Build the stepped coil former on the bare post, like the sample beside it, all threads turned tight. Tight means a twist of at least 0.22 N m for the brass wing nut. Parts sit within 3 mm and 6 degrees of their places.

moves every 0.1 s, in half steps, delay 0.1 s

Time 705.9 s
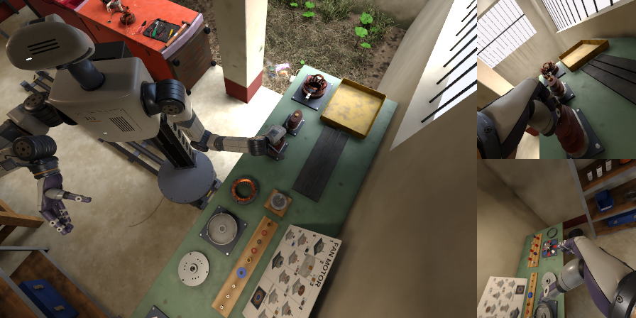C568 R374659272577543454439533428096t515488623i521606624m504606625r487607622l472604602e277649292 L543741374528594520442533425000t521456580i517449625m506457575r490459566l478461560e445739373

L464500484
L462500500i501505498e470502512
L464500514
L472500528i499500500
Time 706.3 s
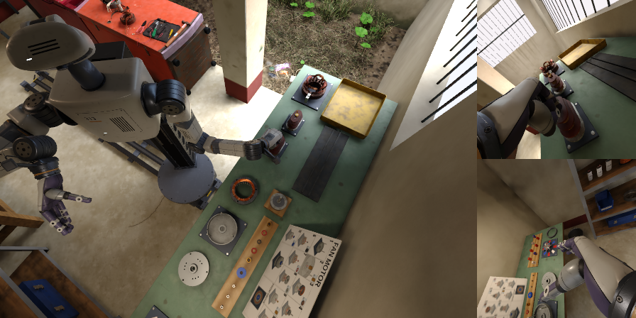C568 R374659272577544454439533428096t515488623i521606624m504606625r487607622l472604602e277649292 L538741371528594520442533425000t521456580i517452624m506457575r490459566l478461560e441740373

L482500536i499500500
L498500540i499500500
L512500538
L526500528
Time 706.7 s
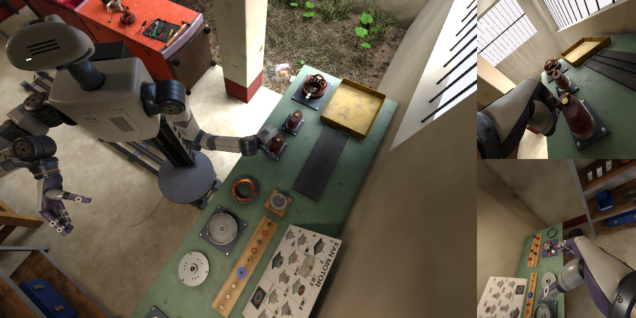C568 R374659272577543454439533428096t515488623i521606624m504606625r487607622l472604602e277649292 L534741376528594520442533425000t521456580i518456623m506457575r490459566l478461560e436740377

L534500518
L538500502i499496502
L536500490i499495502
L530500476
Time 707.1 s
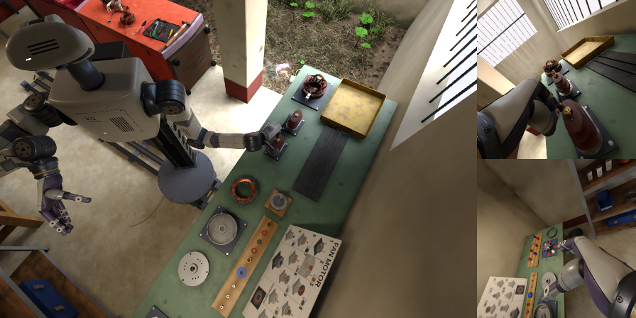C568 R374659272577543454439533428096t515488623i521606624m504606625r487607622l472604602e277649292 L540741381527594520442533425000t521456580i518457623m506457575r490459566l478461560e441740378

L520502466i499497500e524498484
L506502460
L492502460i499497500
L478500466i499497500
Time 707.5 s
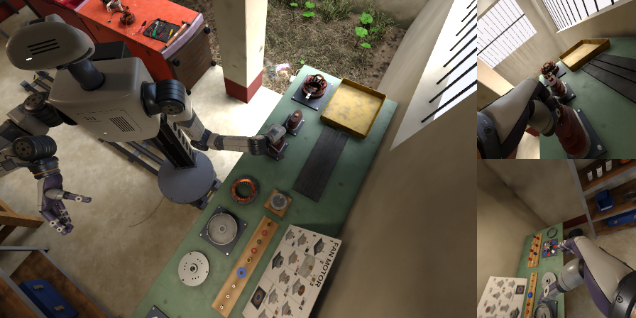C568 R374659272577543454439533428096t515488623i521606624m504606625r487607622l472604602e277649292 L544741376527594520442533425000t521456580i517453624m506457575r490459566l478461560e445739375

L466500476
L462500492
L462500506
L470500514
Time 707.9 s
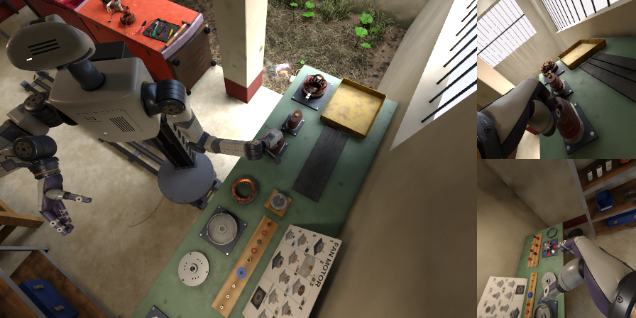C568 R374659272577544454439533428096t515488623i521606624m504606625r487607622l472604602e277649292 L539741371528594520442533425000t521456580i517452625m506457575r490459566l478461560e441740373

L480500516
L490500518i499498501
L496500520i499496501
L498500520i499496501
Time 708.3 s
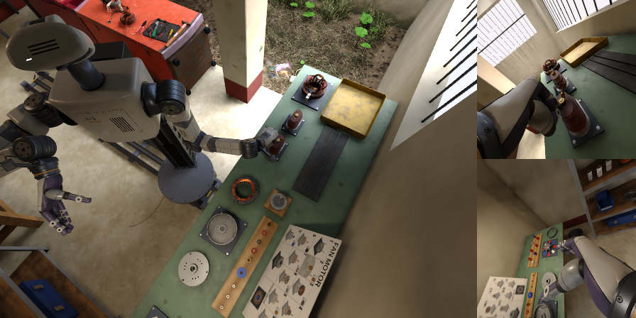C568 R374659271577544454439533428096t515488623i521606624m504606625r487607622l472604602e277649292 L535741373528594520442533425000t521456580i518454624m506457575r490459566l478461560e437740375

L500500522
L502500520i499493502
L504500520
L506500518i498491503
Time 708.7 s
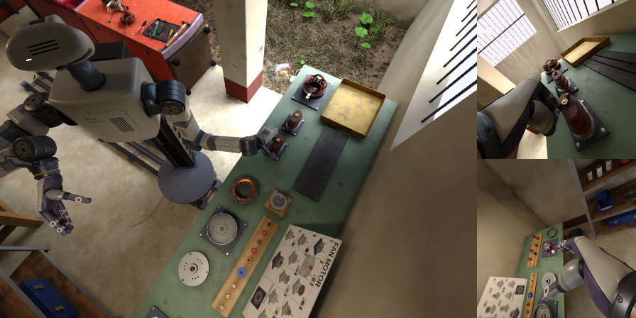C568 R374659271577544454439533428096t515488623i521606624m504606625r487607622l472604602e277649292 L535741376528594520442533426000t521456580i518457622m506457575r490459566l478461560e437740377

L506500516i498489504e506498514
hold
L504500512i498489504
Li498490504
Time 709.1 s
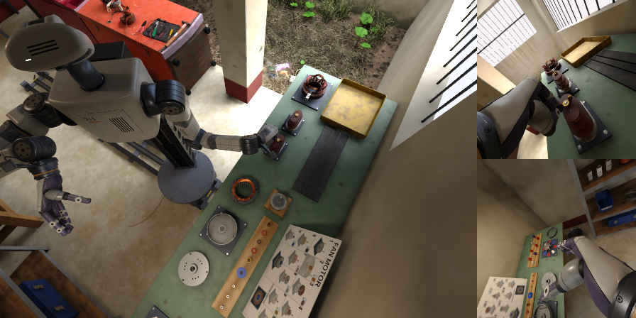C568 R374659271577544454439533428096t515488623i521606624m504606625r487607622l472604602e277649292 L535741377527594520442533426000t521456580i519459621m506457575r490459566l478461560e437740378

hold
Li498490504
Li498490504
Li498491504
L498500504
L490498494
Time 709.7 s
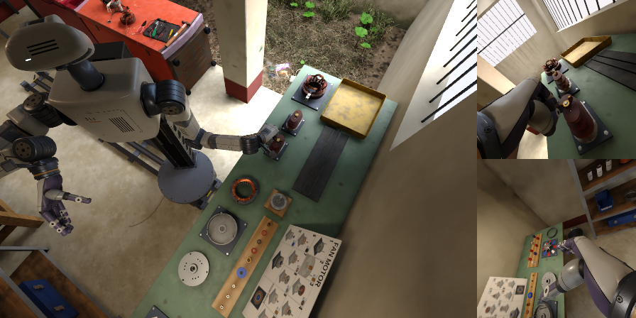C568 R374659271577544454439533428096t515488623i521606624m504606625r487607622l472604602e277649292 L535741377527594520442533426000t521456580i519460621m506457575r490459566l478461560e437740378

L488492490
L490478492i499494502
L490456496
L482432498i499500500
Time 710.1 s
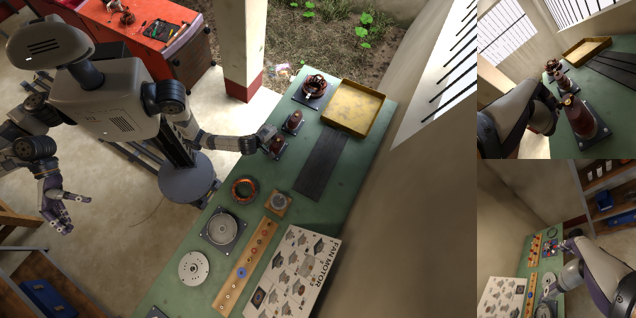C568 R374659272577543454439533428096t515488623i521606624m504606625r487607622l472604602e277649292 L533739376528594520442533425000t521456580i517452624m506457575r490459566l478461560e437740377

L470414498i500501500e528500490
L456408500i500501500
L452420500i500501500
L460444500
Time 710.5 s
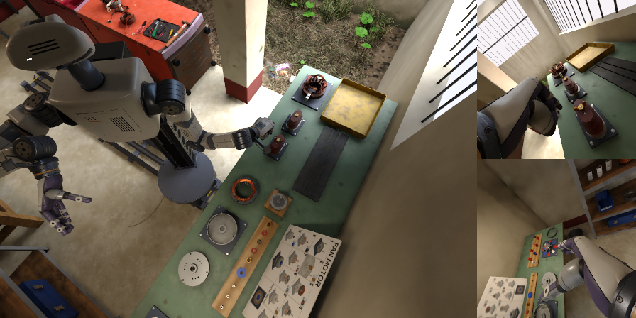C568 R374659272577543454439533428096t515488623i521606624m504606625r487607622l472604602e277649292 L527723376528594520442533425000t521456580i517452625m506457575r490459566l478461560e441740375

L474470498
L488488498
hold
hold
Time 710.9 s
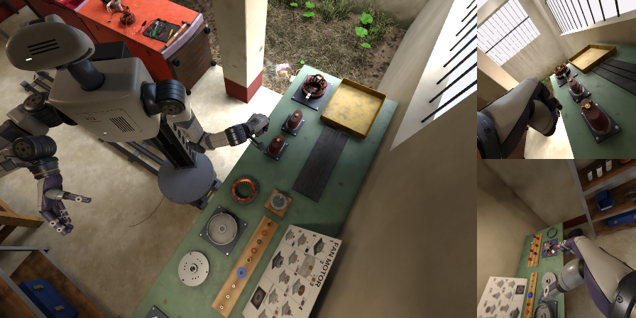C568 R374659272577543454439533428096t515488623i521606624m504606625r487607622l472604602e277649292 L522717375528594520442533425000t521456580i517452624m506457575r490459566l478461560e443740373

hold
Lt500500502i500497501
Lt499502517i499483504m500499511r500501505l500501501
Lt497519538i500462504m499485534r499500525l500503514
Lt495542541i502453500m498463547r498474550l498490538
Lt496552526i504459496m498442538r497446551l494457547
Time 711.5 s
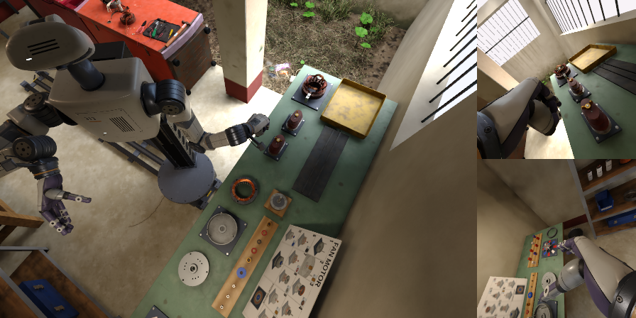C568 R374659272577543454439533428096t515488623i521606624m504606625r487607622l472604602e277649292 L522717375527594520442533425000t520458598i516436628m506456588r490462573l478463563e443740373

Li504475495m499456518r498436530l493435528
Lt499519498m500471503r500462508l495445505
Lt499508498m500488499r500481498l499471493
Lr500492498
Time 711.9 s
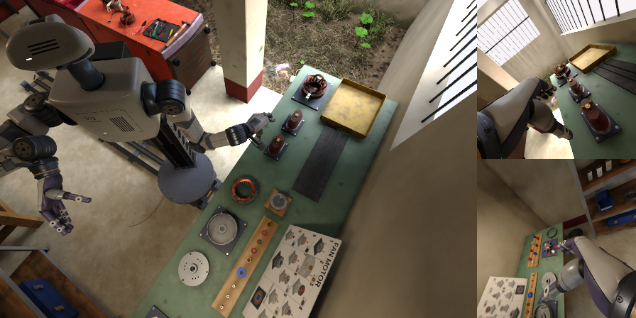C568 R374659272577543454439533428096t515488623i521606624m504606625r487607622l472604602e277649292 L522717375527594520442533425094t516509624i520397625m504401626r487401623l471405607e443740373

Ll501497498
hold
hold
hold
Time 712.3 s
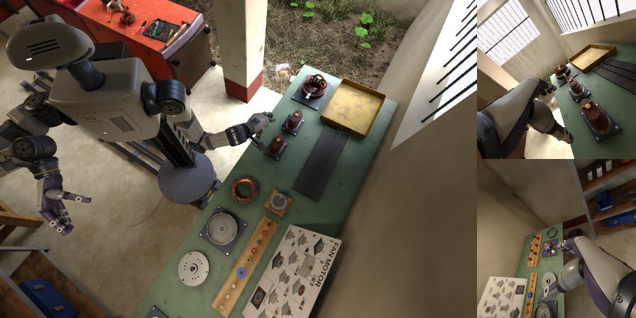C568 R374659272577543454439533428096t515488623i521606624m504606625r487607622l472604602e277649292 L522717375527594520442533425096t515513623i521397625m504394625r487394622l473398603e443740373

hold
hold
hold
hold
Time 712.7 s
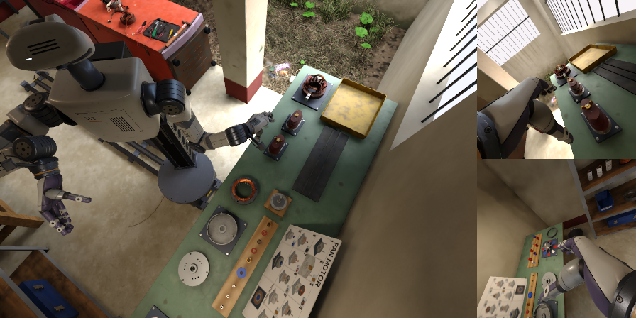C568 R374659272577543454439533428096t515488623i521606624m504606625r487607622l472604602e277649292 L522717375527594520442533425096t515513623i521397625m504394625r487393622l473399604e443740373

hold
hold
hold
hold
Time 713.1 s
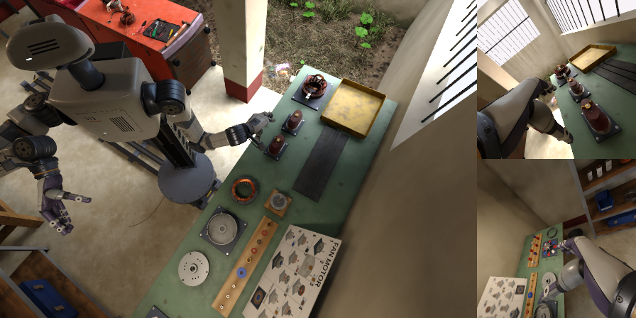C568 R374659272577543454439533428096t515488623i521606624m504606625r487607622l472604602e277649292 L522717375527594520442533425096t515513623i521397625m504394625r487393622l473399604e443740373

done
